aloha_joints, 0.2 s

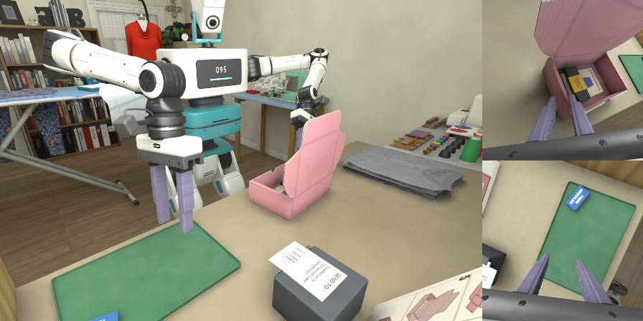R joints 116 54 -124 80 -81 76 -82, 550 -424 906, 13 -9 -99, -97 -24 -11, 56. L joints 106 58 -125 126 -118 29 -101, 466 118 859, 43 -51 -74, -18 -86 49, 28. Torso joints 302. Base. Camera 944 -595 1213, -69 60 -40, 66 75 0
[1.853, 1.011, -2.181, 2.192, -2.063, 0.505, -1.762, 0.22, 2.025, 0.942, -2.160, 1.391, -1.411, 1.323, -1.432, 0.44, 0.302, 0.000, 0.000, 0.000]

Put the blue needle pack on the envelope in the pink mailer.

[1.848, 0.998, -2.185, 2.183, -2.066, 0.521, -1.756, 0.20, 1.991, 0.949, -2.162, 1.221, -1.429, 1.327, -1.360, 0.44, 0.302, 0.000, 0.000, 0.000]
